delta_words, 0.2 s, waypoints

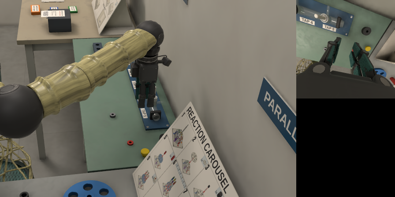R 37 743 1053, 0 100 1, 21 1 -98, 36. Camera 881, 4 58 82, 100 -7 0

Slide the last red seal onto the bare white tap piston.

R left 21 down 29 near 39 tipaway 0
